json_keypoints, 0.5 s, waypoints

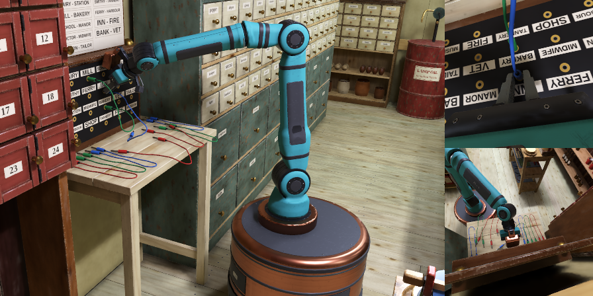R 736 318 208, 76 -2 -65, 2 100 0, 18. Camera -355 1794 678, 35 -86 -36, -92 -39 4
{"arm": {"points": [645.1, 319.9, 286.6, 735.7, 299.1, 208.4, 736.4, 337.1, 208.4]}}

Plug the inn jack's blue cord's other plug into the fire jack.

{"arm": {"points": [633.5, 319.7, 287.8, 724.7, 294.2, 210.4, 725.7, 341.6, 210.4]}}
